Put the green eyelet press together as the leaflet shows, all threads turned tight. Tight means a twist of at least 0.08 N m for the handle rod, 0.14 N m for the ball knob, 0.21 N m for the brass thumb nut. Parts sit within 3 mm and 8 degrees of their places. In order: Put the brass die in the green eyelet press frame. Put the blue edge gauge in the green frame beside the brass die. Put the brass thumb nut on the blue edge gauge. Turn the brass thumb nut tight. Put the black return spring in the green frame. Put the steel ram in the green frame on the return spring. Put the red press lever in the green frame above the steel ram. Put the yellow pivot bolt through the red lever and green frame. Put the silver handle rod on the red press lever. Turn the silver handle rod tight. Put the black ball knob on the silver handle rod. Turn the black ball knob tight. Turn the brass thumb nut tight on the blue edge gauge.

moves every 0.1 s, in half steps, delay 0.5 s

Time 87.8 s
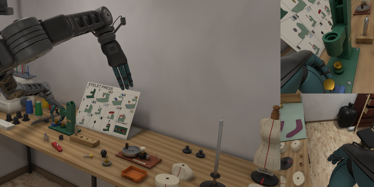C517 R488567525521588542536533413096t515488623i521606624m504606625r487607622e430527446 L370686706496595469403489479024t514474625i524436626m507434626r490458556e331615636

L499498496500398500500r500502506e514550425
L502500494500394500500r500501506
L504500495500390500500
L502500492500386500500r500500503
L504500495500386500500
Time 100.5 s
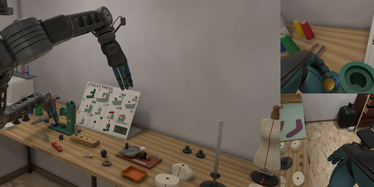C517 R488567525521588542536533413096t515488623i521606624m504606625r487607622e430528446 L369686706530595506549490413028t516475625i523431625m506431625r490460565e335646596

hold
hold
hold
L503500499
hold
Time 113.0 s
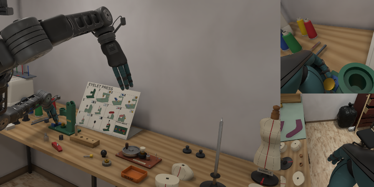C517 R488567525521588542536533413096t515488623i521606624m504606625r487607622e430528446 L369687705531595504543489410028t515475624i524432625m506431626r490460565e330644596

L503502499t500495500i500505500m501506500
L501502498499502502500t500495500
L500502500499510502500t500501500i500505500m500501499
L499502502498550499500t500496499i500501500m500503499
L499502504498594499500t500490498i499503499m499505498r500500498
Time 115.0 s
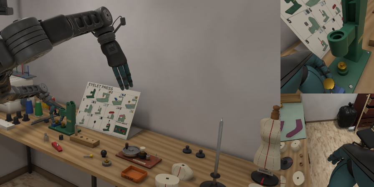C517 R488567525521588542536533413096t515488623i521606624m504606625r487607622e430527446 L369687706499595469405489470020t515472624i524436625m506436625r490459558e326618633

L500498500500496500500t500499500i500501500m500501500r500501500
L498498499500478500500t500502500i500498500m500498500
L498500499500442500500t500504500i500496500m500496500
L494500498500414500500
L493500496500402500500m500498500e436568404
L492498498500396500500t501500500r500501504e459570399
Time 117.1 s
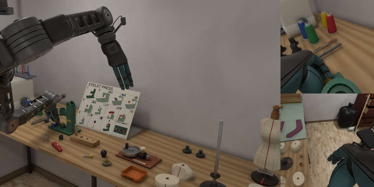C517 R488567525521588542536533413096t515488623i521606624m504606625r487607622e430527446 L369686705528595513568490427028t515475624i524432626m506431626r490460566e339646595

L502502501498510499500t500497499i499502499m500503498
L501502503498550499500t501491497i499504498m500505497r500500499
L501504504500594500500t502486496i499506498m500507497r500500497e402472519
L498502506501614498500t502485496i499508498m500509497
L500500506499614497500t501486496m500508497r500500497
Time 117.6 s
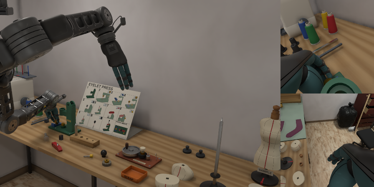C517 R488567525521588542536533413096t515488623i521606624m504606625r487607622e430527446 L369687705527595513568491428023t515472625i524435626m506434626r490460566e339646595

L504502506499608497500r500500497
L505502504501604498500e466444573
L505502504500602500500i499506498m500506498r500500497
L506502502500604500500
L506500502498606499500t500485496r500499497
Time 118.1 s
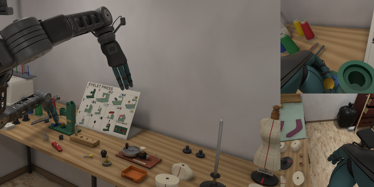C517 R487567525521588542536533413096t515488623i521606624m504606625r487607622e430527446 L369687706529596496520490403021t516471624i524436625m506435625r490460563e323641600

L508502501498602499500
L509502499500600500500
L505500497501574498500r500499498
L503500499501536498500
L501500498
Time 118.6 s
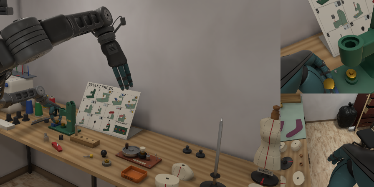C517 R488567525521588542536534413096t515488623i521606624m504606625r487607622e430527446 L369687706511595472426489434020t516472624i524436625m506436625r490460559e319623624

hold
Lr500499500
L500500500499498502500t500493498i499503499m500503499
L500500500499494502500t500501500i500499500m500499500r500501500
L501500498499472502500t500503500i500498500m500498500r500501500
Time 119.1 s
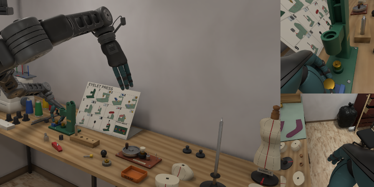C517 R488567525521588542536533413096t515488623i521606624m504606625r487607622e430527446 L370687706494595470401490488021t516472624i524436625m506436625r490458556e332614638

L496500499500436500500t500503500i500497500m500497500
L492500498500412500500
L492500498501400498500e436564404
L496498499501396498500i500499500r500500502e456562402
L497498495501396498500r500501503
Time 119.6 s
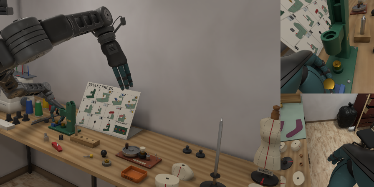C517 R488567525521588542536533413096t515488623i521606624m504606625r487607622e430527446 L370687706493595470401489487022t515473624i524436625m506435625r490457556e332614637

L497498495501398498500i500499500r500501505
L499500496501396498500r500501506e522554425
L502500494500392500500
L504500493500388500500r500500504
L504500495500384500500t500499500r500500503
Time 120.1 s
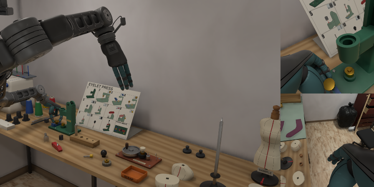C517 R488567525521588542536533413096t515488623i521606624m504606625r487607622e430528446 L369687706515595473437489423028t515475624i524433625m506432625r490458556e316628618

L503500497500396500500
L503500497499436502500
hold
hold
hold
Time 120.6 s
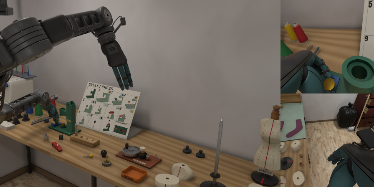C517 R488567525521588542536533413096t515488623i521606624m504606625r487607622e430528446 L369687705531595501536490407028t515476624i524432625m506432625r490460564e330644597

L502502501t500495500i500504500m500505500r500500501
L499504502499502502500
L497504501i500504500m500502500
Lt500501500i500504500m500499500
Li500505500
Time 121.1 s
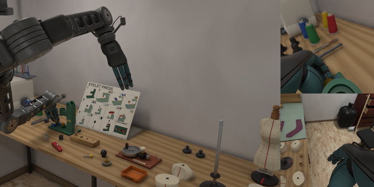C517 R488567525521588542536533413096t515488623i521606624m504606625r487607622e430528446 L369687705528595513569490428028t515475624i524432625m506432625r490460565e339646596

L500502500500510500500t500493498i499502499m500504498r500500499
L499502502498550499500t501480495i498506498m500510497r500500497
L499502504498592499500t501479494i498507497m500510497e402470519
L498500506501612498500t501479494i498510497m500510497r500500497
L500500506501614498500t501476491i498512496m499512495r500500497
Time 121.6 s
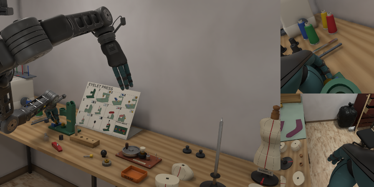C517 R488567525521588542536533413096t515488623i521606624m504606625r487607622e430528446 L369687705527595513568490427023t515473625i524436625m506434626r490460566e338646596

L502500507501610498500t501472490i498513496m499513495
L503500505498606499500t502470488i498514495m499514494r500500497e466440575
L503500505498602499500t501470488r500500497
L505500504499602497500
L505500504501602498500t500470488r500499497
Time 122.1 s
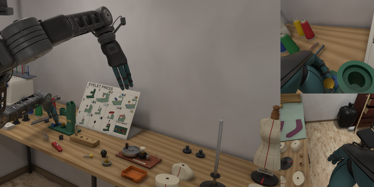C517 R488567525521588542536534413096t515488623i521606624m504606625r487607622e430528446 L369687706529595493511490401020t516471624i524436625m506435625r490459563e318637603

L506500502500600500500
L506500500500596500500
L504500499500578500500t498470488r500499499
L502498501500542500500
hold
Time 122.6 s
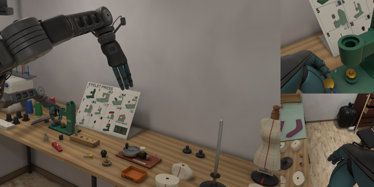C517 R488567525521588542536533413096t515488623i521606624m504606625r487607622e430528446 L369687706514595473433489427019t517471624i523437625m505436624r490459559e315626619

hold
Lt495470487r500499499
Lt497483495i499508498m501507498
L500498500497498501500t500498500i500501500m500501500r500501500
L498498499497480501500t500502500i500498500m500498500r500501501
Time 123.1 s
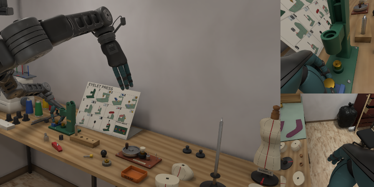C517 R488567525521588542536533413096t515488623i521606624m504606625r487607622e430528446 L370687706494595470401490488019t519471625i523437625m505437624r490458556e332614637

L496498499499448502500t500504500i500496500m499496500
L492498498500420500500
L492498498501404498500e429560408
L494498498501398498500t500502500i500501500e456568400
L497500497500396500500t500501500i500501500m501501500r500500501
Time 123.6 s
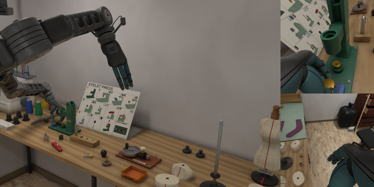C517 R488567525521588542536533413096t515488623i521606624m504606625r487607622e430528446 L370687706494595470401489487020t519472625i523436625m505437625r490457556e332614638

L499500496500396500500t499500500m501500500r500501503e492554413
L499500496502396501500
L500500494503394499500
L502500494501392498500r500500502
L502500494500392500500t499500500i500499500r500501503
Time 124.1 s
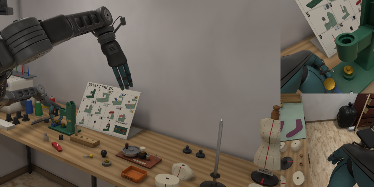C517 R488567525521588542536533413096t515488623i521606624m504606625r487607622e430527446 L369686706514595472432489427028t519476625i523432625m504433625r490458557e317627619

L503500497499396502500
L503500497499420502500t498500500m501499500r500501503e575518495
L503500499499458502500r500500503
Lr500500503
hold
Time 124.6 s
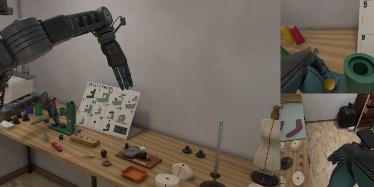C517 R488567525521588542536533413096t515488623i521606624m504606625r487607622e430528446 L368687706531595496520490403028t518476625i523433625m505433625r490459560e323641599

hold
L503504499t499494499i500505500m500504500r500500501
L503504499500502500500
L501504498t499494500m500504500
L500502500498502499500t500496499m500502499
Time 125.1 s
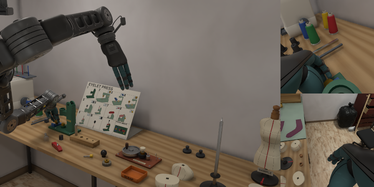C517 R488567525521588542536533413096t515488623i521606624m504606625r487607622e430527446 L368686706527595513569490428029t516476625i523432625m506432625r490460564e338646596

L500502500498502499500t501484495i499507497m500507497r500500498
Lt503473490i498513496m500512495r500500497
Lt503470488i498514495m500513495
Li498515495m499514494r500500497
Lr500500497
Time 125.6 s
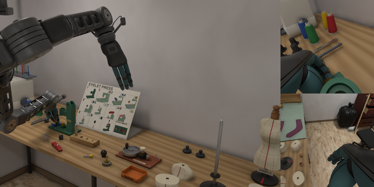C517 R488567525521588542536533413096t515488623i521606624m504606625r487607622e430528446 L369687705527595513568490427023t515473624i524435626m506434625r490460566e338646596

L500502500500506500500
L499502502500534500500m500513495r500500497
L499502504500564500500
L498500506500582500500r500499497
L501500504501580498500e417462530
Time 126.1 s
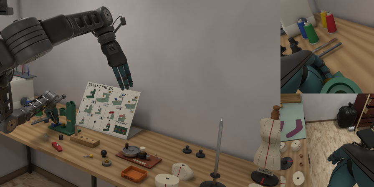C517 R488567525521588542536533413096t515488623i521606624m504606625r487607622e430528446 L369687705527595512568490427020t515470624i524436625m506435624r490460563e338646596

L503498503501552498500t496471488i498515495m500509497r500499498
L504498501
Lt492470488r500499499
L504498499499502497500
hold
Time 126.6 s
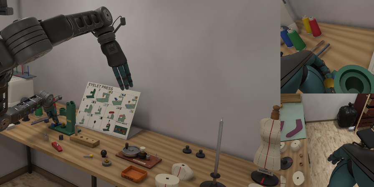C517 R488567525521588542536533413096t515488623i521606624m504606625r487607622e430528446 L368687706529596501536490407018t521471624i524436625m505438623r490460559e327643598

Lt491471488r500499499
L504498501500504500500
L504500501500518500500
L504500501498532499500t490471488m501508497
L504498501499526497500
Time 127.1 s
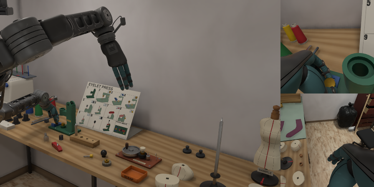C517 R488567525521588542536533413096t515488623i521606624m504606625r487607622e430527446 L368687706529595495514490401018t522470624i523436625m505439623r490458556e320639601

Lt489471488
hold
Lt488471487
L502500501500504500500
L504500501500520500500
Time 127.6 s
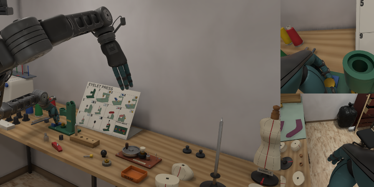C517 R488567525521588542536533413096t515488623i521606624m504606625r487607622e430527446 L369687706528596491503490401018t521470624i523436625m505438623r490457556e318637603

L504500501498532499500t488471487
L502500501498526499500
L504500501
Lt502476491m501507498
Lt515485496i497517495m500510496
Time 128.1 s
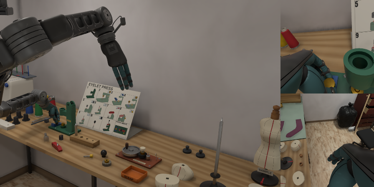C517 R488567525521588542536533413096t515488623i521606624m504606625r487607622e430527446 L369687706528595490497490401018t520471624i524436625m505438623r490457556e316636604

Lt514494500i498514496
L504494495t513497501i498513496m499508497
L503488497t512501502i499511496m499506498
L503476497t511505504i499509498m499504499
L502470494t510507505i499507499
